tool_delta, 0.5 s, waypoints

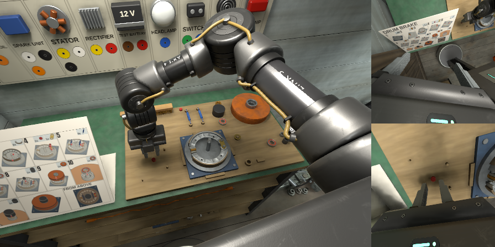R -120 558 326, 0 100 -1, 98 0 22, 29. L -426 133 123, 9 97 20, 96 -4 -26, 110. Base. Head -18 50. Camera 629, 0 77 64, 100 0 0

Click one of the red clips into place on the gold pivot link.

R500500538500501499500 L499500500 B500500500
